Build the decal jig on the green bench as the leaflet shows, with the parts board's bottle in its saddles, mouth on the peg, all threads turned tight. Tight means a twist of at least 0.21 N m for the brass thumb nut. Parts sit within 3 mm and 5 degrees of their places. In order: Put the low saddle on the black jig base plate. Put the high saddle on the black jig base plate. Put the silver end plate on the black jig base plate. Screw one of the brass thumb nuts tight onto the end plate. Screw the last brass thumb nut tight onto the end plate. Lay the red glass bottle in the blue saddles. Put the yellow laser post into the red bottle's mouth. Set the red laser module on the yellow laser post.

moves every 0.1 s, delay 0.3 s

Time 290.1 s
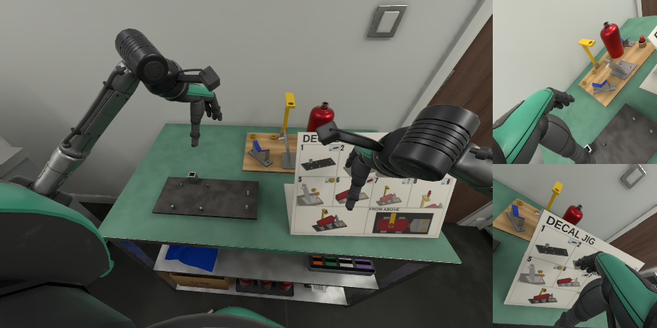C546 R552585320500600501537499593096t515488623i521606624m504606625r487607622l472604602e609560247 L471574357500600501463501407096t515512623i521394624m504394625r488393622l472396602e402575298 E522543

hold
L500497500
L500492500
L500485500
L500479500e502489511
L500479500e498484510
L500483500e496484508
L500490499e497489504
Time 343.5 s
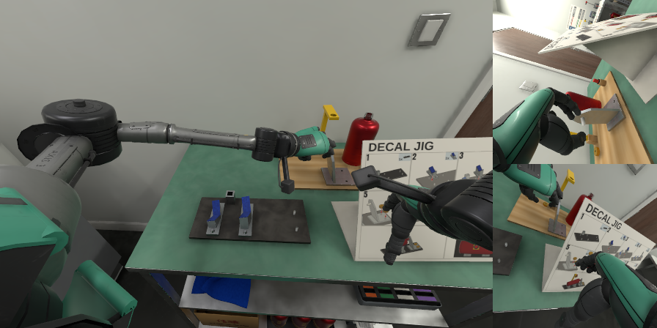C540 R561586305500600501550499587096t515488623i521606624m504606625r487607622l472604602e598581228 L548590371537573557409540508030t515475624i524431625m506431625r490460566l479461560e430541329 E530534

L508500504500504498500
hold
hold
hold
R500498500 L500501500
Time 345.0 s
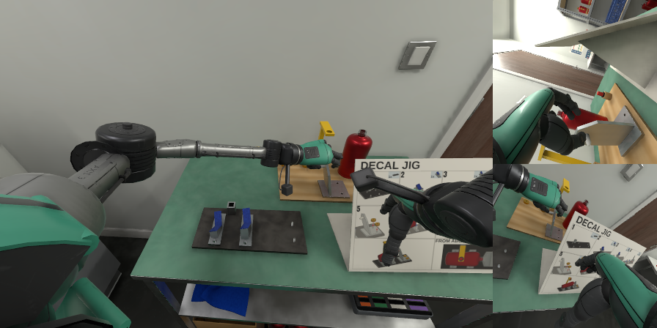C538 R563587309500600501550500587096t515488623i521606624m504606625r487607622l472604602e592588231 L559603380550570551414545523030t515475624i524431625m506431625r490460566l479461560e441553331 E530534

Re491503500 L499500500
hold
hold
hold
hold
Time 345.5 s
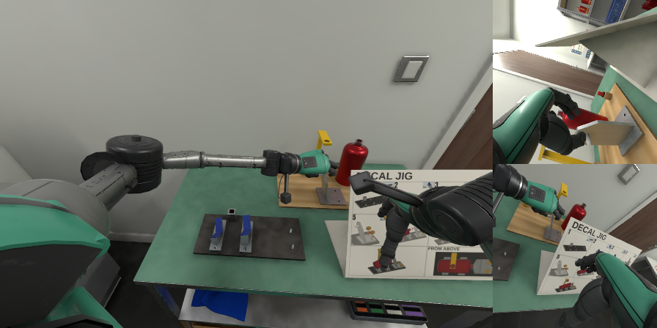C537 R564588310500600501550500587096t515488623i521606624m504606625r487607622l472604602e588592232 L560607381550570551414545523030t515475624i524431625m506431625r490460566l479461560e442557331 E530534

L502503503t500498500i500501500m500502500
L505508506t500495500i500504500m500504500
L508513509m500504500
L510514511t500496500i500504500m500505500
L509512509t500497500i500504500m500504500
L507508506t500497500i500504500m500505500
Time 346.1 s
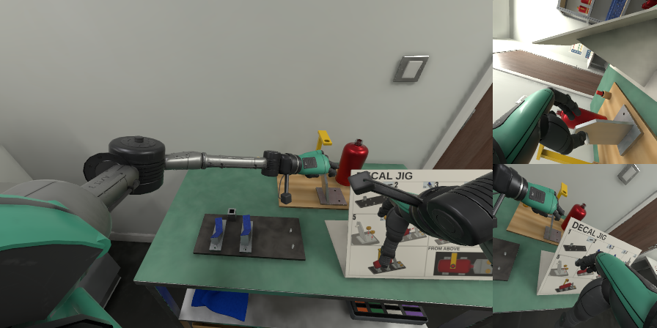C537 R564588310500600501550499587096t515488623i521606624m504606625r487607622l472604602e588592232 L561609382550570551414545523024t515472624i524434625m506434625r490460566l479461560e446559331 E530534

L504504504t500497500i500504500m500505500
Lt500497500i500504500m500505500
L500500501t500497500i500505500m500505500
L500500501t500496500i500505500m500505500
Li500505500m500505500
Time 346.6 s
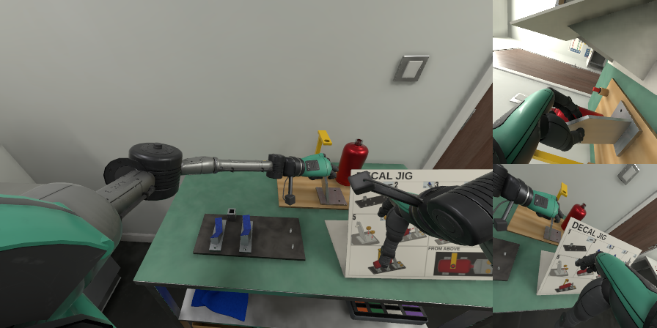C537 R564588310500600501550499587096t515488623i521606624m504606625r487607622l472604602e588592232 L564614386550570551414545523012t515467624i524440625m506441625r490460566l479461560e452561330 E530534

Lt499501500i500505500m500500499
Lt500496499i500502499m500502498
Lt501489497i499504498m500505497r500500498l500500498
L500498500t501483494i498506496m499508496r500500497
L500494500t501483494i498508497m499509496r500500497l501500497
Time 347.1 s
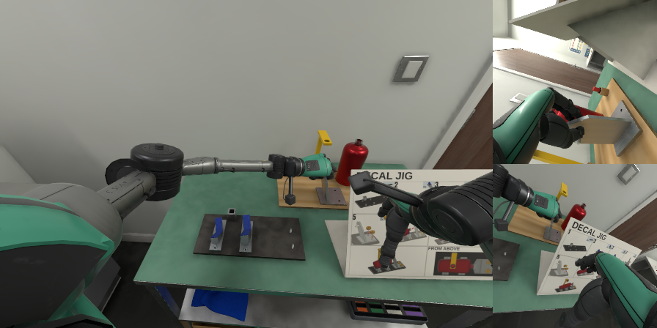C537 R564588310500600501550499587096t515488623i521606624m504606625r487607622l472604602e588592232 L565614386550569551414546523006t515466624i524445626m506444625r490460566l479461560e452561330 E530534

L500487500r500500497
L500481499r500500497l501499498
L500482499r500500497l500500498
L499486499t502484494m499510495r500500497l500500498
L499491499
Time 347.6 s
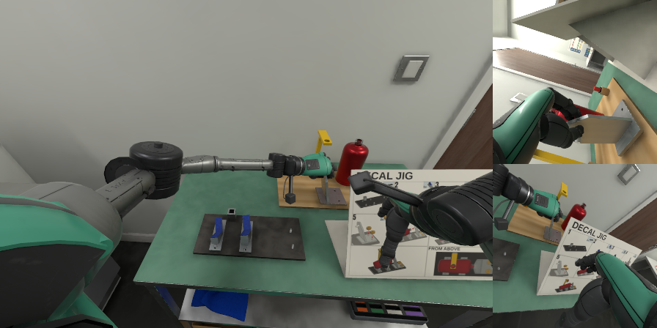C537 R564588310500600501550500587096t515488623i521606624m504606625r487607622l472604602e588592231 L564612386550570551414545522004t515464624i524445625m506445626r490460562l479460556e451558331 E530534

Lr500499497l500499498
hold
hold
L500498499501500499500r499499499l500499498
hold
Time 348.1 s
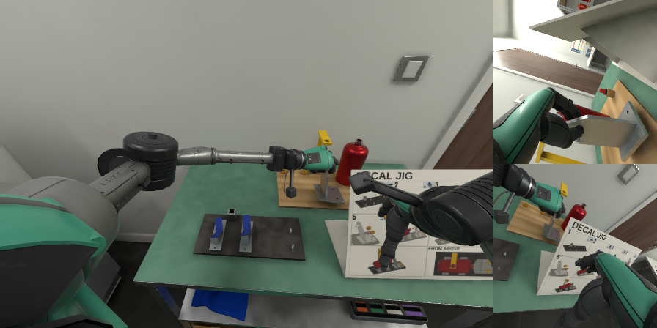C537 R564588310500600501550500587096t515488623i521606624m504606625r487607622l472604602e588592232 L564608386550570551414545522004t515463624i524445625m506444626r491459558l479459553e450556331 E530534

L497498497
L492496493501500498500r500498499
L484494485501500497500
L474491478501499496500
L467488472502499496500
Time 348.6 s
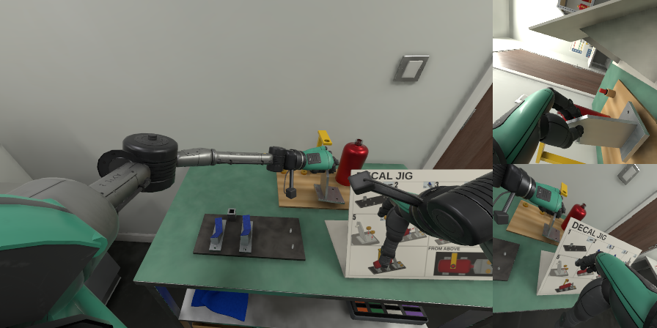C537 R564588310500600501550500587096t515488623i521606624m504606625r487607622l472604602e588592232 L564607385550569552414546523004t515463624i524445625m506444626r490458557l478458551e447557331 E530534

L464487470502500496500
L464486469501500497500
L465487469501500498500
L465489469501500498500
L465491469501500497500
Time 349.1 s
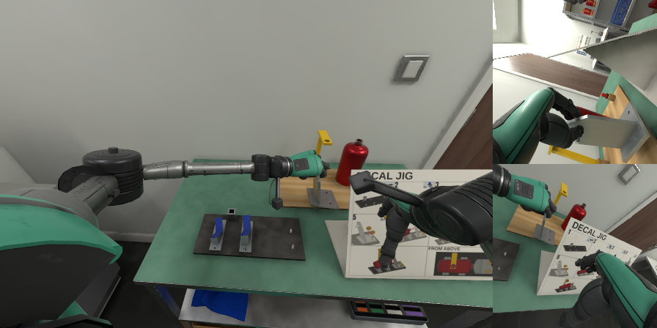C537 R564588310500600501550500587096t515488623i521606624m504606625r487607622l472604602e588592232 L549602373554564554417550523004t515463624i524445625m506444626r490457556l478458551e425563325 E530534

L464492469
L463495468500500498500
L466498470500500498500
L470502474500500498500
L474504477501500498500
